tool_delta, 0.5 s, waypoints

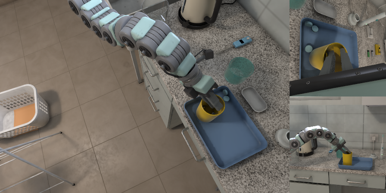R 196 586 198, 61 71 -37, 45 -68 -58, 17. Base. Camera 695, -8 92 38, 100 8 0

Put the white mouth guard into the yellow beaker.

R503513445500500500550 B500500500
